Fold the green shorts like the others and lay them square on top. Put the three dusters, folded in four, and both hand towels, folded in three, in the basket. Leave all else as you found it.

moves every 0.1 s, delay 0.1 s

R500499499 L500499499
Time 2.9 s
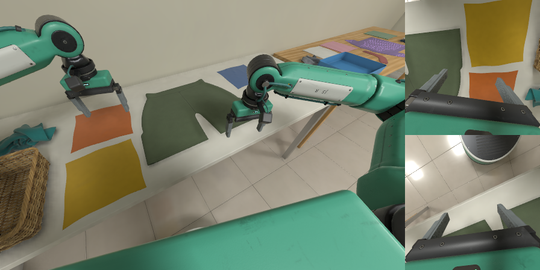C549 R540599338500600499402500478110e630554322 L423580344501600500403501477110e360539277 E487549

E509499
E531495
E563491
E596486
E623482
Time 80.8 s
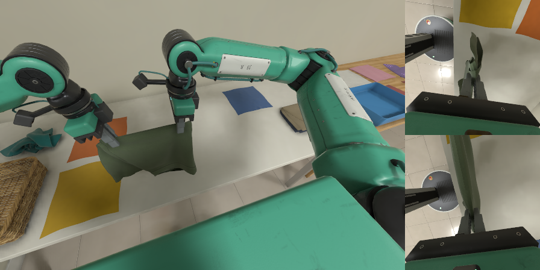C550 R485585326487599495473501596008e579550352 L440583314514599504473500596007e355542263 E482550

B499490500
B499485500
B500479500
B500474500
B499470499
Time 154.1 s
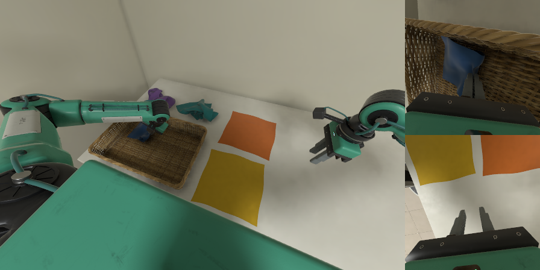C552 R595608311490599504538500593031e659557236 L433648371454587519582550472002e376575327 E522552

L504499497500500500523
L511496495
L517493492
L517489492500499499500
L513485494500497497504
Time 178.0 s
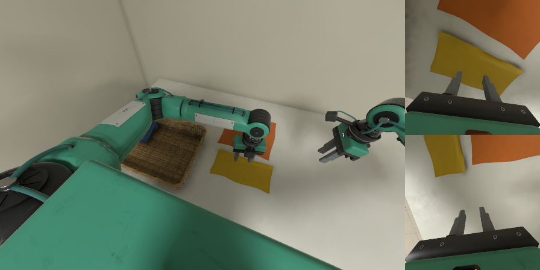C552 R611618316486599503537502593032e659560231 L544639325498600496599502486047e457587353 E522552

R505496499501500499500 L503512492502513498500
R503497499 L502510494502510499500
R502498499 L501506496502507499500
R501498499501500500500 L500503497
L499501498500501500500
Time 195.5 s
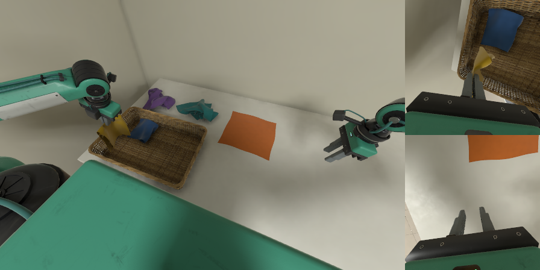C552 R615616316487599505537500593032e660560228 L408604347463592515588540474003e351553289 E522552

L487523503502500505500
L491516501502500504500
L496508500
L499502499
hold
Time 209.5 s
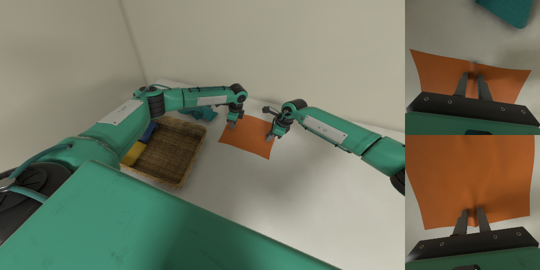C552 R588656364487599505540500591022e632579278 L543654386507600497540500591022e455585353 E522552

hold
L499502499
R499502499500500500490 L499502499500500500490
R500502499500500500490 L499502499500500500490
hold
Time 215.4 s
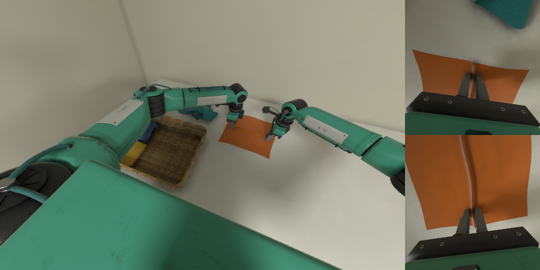C552 R588656364487599506540500591013e632579278 L543654386506600497540500592013e455585353 E522552

R500502499500500500493 L499502499500500499493
R500502499500500500494 L499502499500500500494
hold
R500502498499500500495 L500502499
L500502499500500500495
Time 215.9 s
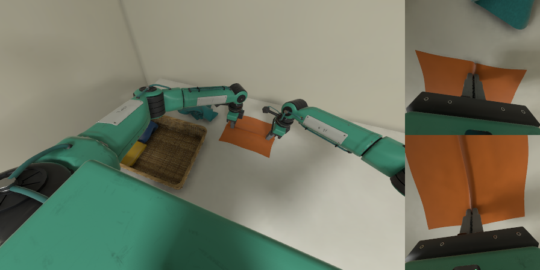C552 R588656364487599506540500591002e632579278 L543654386507600497540500592002e455585353 E522552

R499502499
hold
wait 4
R500494499 L499494499
R500486499 L500486499
R500476499 L500476499
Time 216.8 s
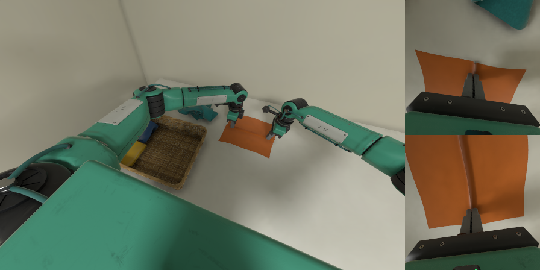C552 R588654364487599505540501591002e631579278 L543652386506600497540500592002e454584353 E522552

R499471498 L499471498
R500470498 L499470498e500484504
R501471499 L501471499
R502472499 L502472499
R503472499500499500500 L503472497
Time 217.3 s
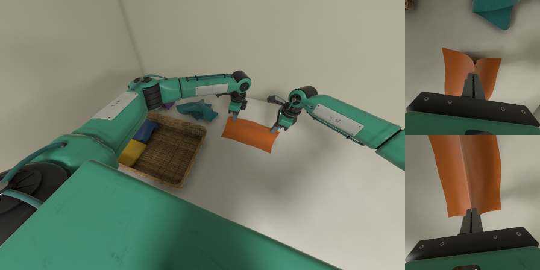C552 R588639364487599505540501591002e634572277 L544638386507600497540500592002e453577355 E522552

R506472498 L504472496500499500500
R508472497500499500500 L507473495500498500500
R510475496500498500500 L509476494
R511478497 L509478494500498500500
R509483498501499499500 L507483495
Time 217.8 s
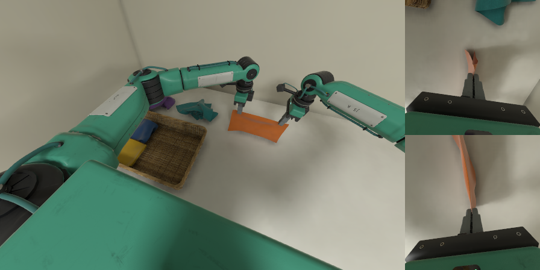C552 R593625363487599505538501592002e637565275 L548623384507600497538500592002e455571356 E522552

R505488498500499499500 L504488496
R502493498500499500500 L501494498
L500498499
hold
hold
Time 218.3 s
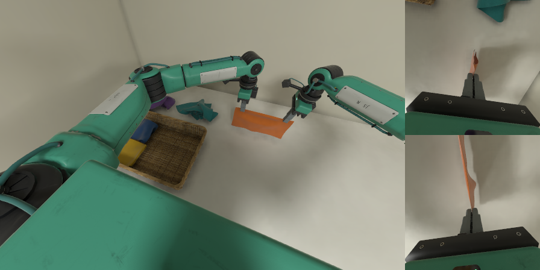C552 R595621363487599505537500593002e639563274 L550619382507600497537500593002e457569356 E522552

hold
hold
hold
hold
hold
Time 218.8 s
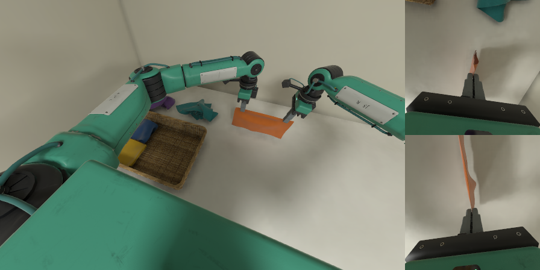C552 R595621363487599505537500593002e639563274 L550619382507600497537500593002e457569356 E522552

hold
hold
hold
R498504496502500499500 L497504495502499500500
R497510491504500498500 L496509491504499499500e492504500
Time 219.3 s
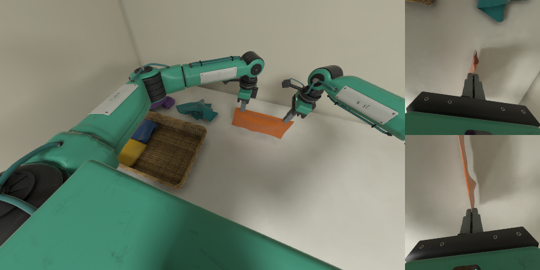C552 R595621363487599506537499593002e639563274 L549620382507600498537500593002e457569356 E522552

R495514487505501498500 L494513487505500498500e487506500
R493515484506501498500 L493514484506500497500e485508500
R493516483507500497500 L492516482506500497500
R493515482507500497500 L492515482506500497500
R493515481507501497500 L492515481507500497500
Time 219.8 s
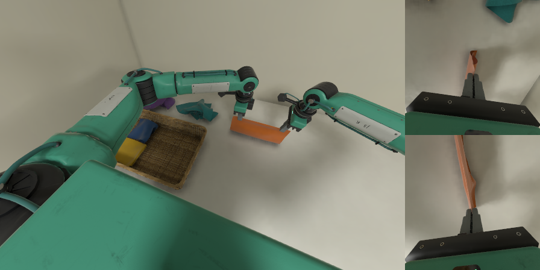C552 R592629355492598517537487592002e644566267 L547628375511599509536488592002e450572357 E522552

R492515481507501497500 L491515480507500497500
R492514481507500497500 L491515480507500497500
R492514481507500497500 L492514481507499497500
R493515481508501497500 L492515481507499497500
R493515481508501497500e505507488 L492515481508500497500
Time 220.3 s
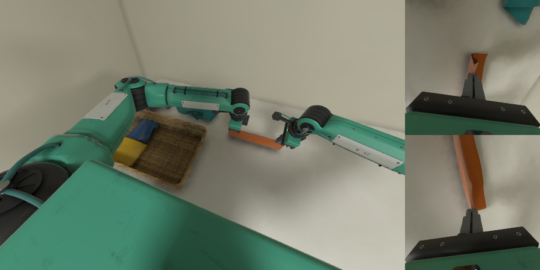C552 R588638345497595530537473589002e648571258 L542636365517596522534473590002e442578356 E522552

R492516481508501497500 L492515481508500497500
R492515481508501497500 L491515482508500497500
R493515481508501496500 L491515482508500497500e493511496
R493515482508500496500 L492515481508500496500e495510496
R493515483508500497500 L493513482508500497500
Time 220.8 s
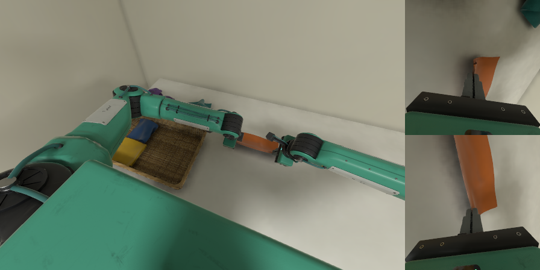C552 R584647335504589545536457583002e650577251 L538645355522590537532457585002e437584354 E522552

R494512485507501497500 L493512484507500497500
R496509488505501498500 L495509488505500498500
R497507492504500498500 L496507492504499498500
R498503495 L498503496
hold
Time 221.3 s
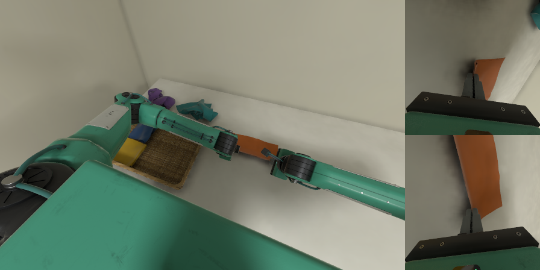C552 R582653329507584554535447578002e651583247 L536651348526585547529447580002e435590352 E522552

hold
hold
L499499499
R499499498500501500519 L498498498500500500519
R499497496 L497497496
R496494491500500500520 L496495491500500500509
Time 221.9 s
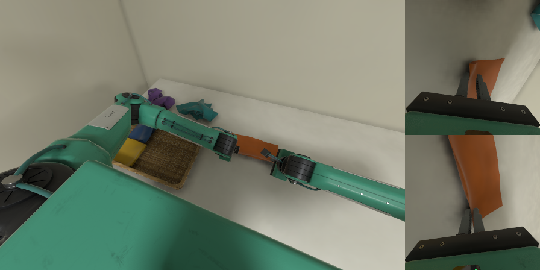C552 R581652328508584554535447577017e651584246 L536650348526585546529447580021e435590351 E522552

R493491484 L493491484
R494488484 L493488484500501501500
R499486490499500500500 L496487491499502502500
R504485495496500501503 L500487498498504503504
R509483497493499503500 L502486501497506505500
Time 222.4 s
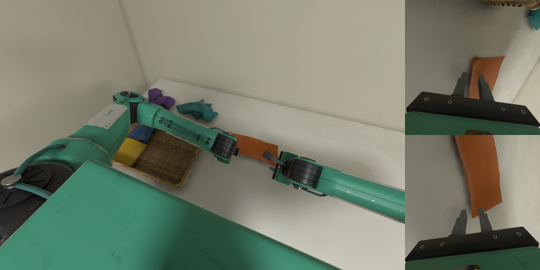C552 R580647323507585552535449578029e652582244 L534645343525586545532449580030e435589352 E522552

R512481496491499504500 L503485502496508507500
R516479494490499504500e508475492 L503484502495510509500
R518479493488499504500 L503485502494512510503
R518479493488499505500 L504485504493512510500
R516481494489499505503 L505486504494511508500
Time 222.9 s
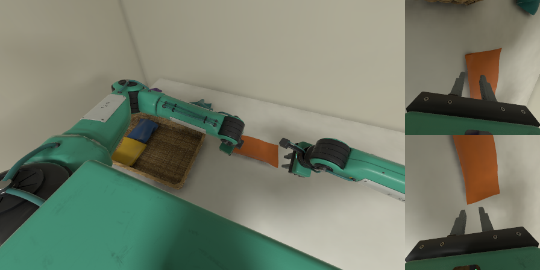C552 R589636320500593535537467587029e656570239 L536637344519593532554463576033e438580355 E522552

R513485496491499503500 L504489503495508507500
R508491497494500502500 L501493502497505505500
R503496499497500501500
Le501498500
hold
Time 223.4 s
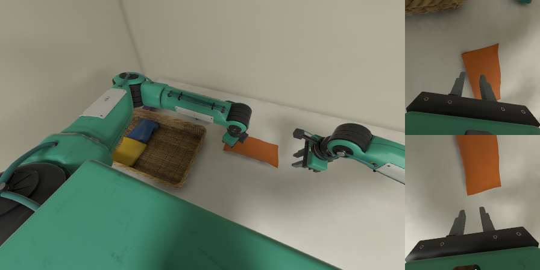C552 R594631319494597524538480590032e658565236 L537633345513596524565473572033e441574357 E522552

hold
R499499499
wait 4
L499499500
hold
hold
hold
R503496499499500500500 L502499501499504502503
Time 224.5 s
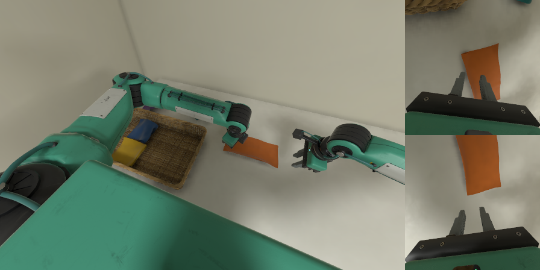C552 R594631318495597524538480590032e658565236 L537634345513596524564473572033e441574357 E522552

R508494498498500501500 L506499502499509503504
R512492498497500501500 L510500503499512504500
R513490497497500501500 L512500504499514505500
R513489497497500501500 L512500505498515506500
R513490497497499501500 L511501504498515506503
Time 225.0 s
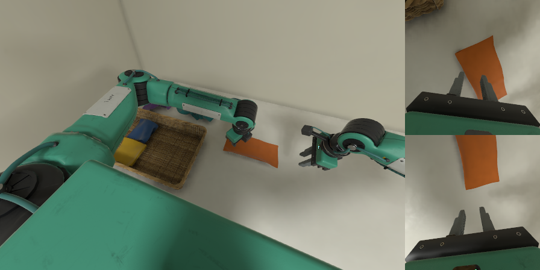C552 R599627318493598520538484591032e659563233 L542634347510598519579480557037e446572357 E522552

R513490498497499501500 L512501504498516505500
R512491498497500501500 L512501504498516504500
R511491498497500501500 L511501503498515504500
R511491497497500501500 L511501503499515504504
R511492497497500501500 L511502503499516503500
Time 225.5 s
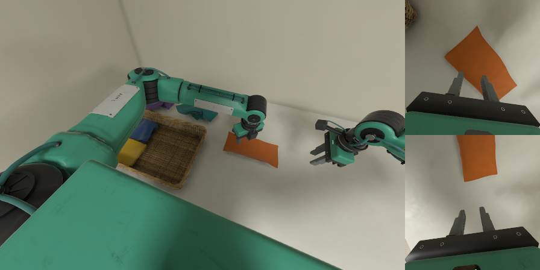C552 R607623317491599514537490592032e659561230 L549635350505599513594491532044e454570357 E522552

R511492498497500501500 L511503502498516503500e514496499
R510492498498500501500 L511503502497515503500
R509493498498500501500 L511502503498515503500
R509494498 L511503502498516502500
R509494498498500500500 L510505502497516502503
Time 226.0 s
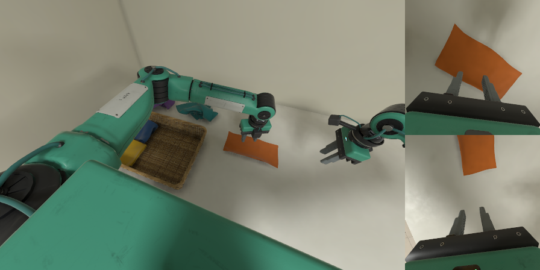C552 R613619316488599509538496593032e660559227 L556637351502600507600497502044e463569356 E522552

R508494498497500500500 L510508501497515502500
R507494499 L510510501498515501500
R506495499499499501500e500494501 L509512500498515501500
R506495498e500497499 L508511501498513501500
R504496498499500500500e500501500 L506509500498510501500
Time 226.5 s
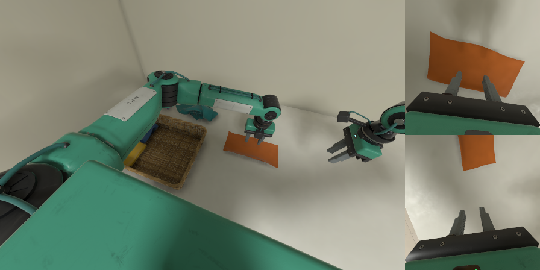C552 R618616315487599506537499593032e660557226 L562642352500600502596500473047e470571354 E522552

R502498499e500499502 L504506500499507500500
L501503499
L499500500500501500500
hold
L499499499
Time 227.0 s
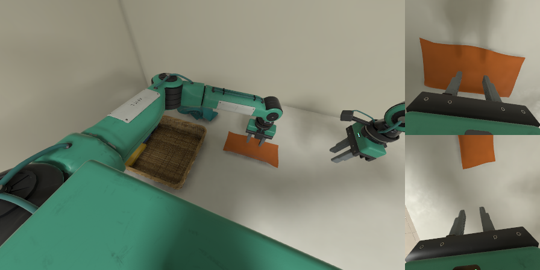C552 R619616315487599505537500593032e660557225 L564645352500600500593500464047e472573353 E522552

R499499499 L499500499
L498503499
L498507499
L498511499
L498513499
L499513499
